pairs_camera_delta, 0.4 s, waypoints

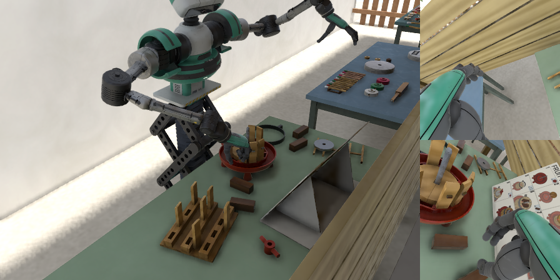R 98 70 1334, 6 84 54, 90 -29 34, 29, tips 15 24 124, 24 69 126, 6 69 125, -10 41 66, -21 39 60. L 574 -435 1655, 3 85 52, -95 -14 28, 96, tips 15 32 111, 21 -125 111, 4 -125 113, -12 -126 108, -30 -122 88. Base. Camera 1695, -3 -86 -52

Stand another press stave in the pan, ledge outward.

R: position x=-24 y=+66 z=-72 rotation rx=+0.2 ry=+22.2 rz=+13.8 grip=-1 thumb thumb_x=+0 thumb_y=+0 thumb_z=+0 index index_x=+0 index_y=-1 index_z=+0 middle middle_x=+0 middle_y=+0 middle_z=+0 ring ring_x=+0 ring_y=+0 ring_z=-1 little little_x=+0 little_y=+0 little_z=+0 | L: position x=+0 y=+0 z=+0 rotation rx=+0.0 ry=+0.2 rz=+0.4 thumb thumb_x=+0 thumb_y=-1 thumb_z=+0 index index_x=+0 index_y=+0 index_z=+0 middle middle_x=+0 middle_y=+0 middle_z=-1 ring ring_x=+0 ring_y=-1 ring_z=+0 little little_x=+0 little_y=+1 little_z=+0 | base forward=+1 left=+0 turn_left=+0.0
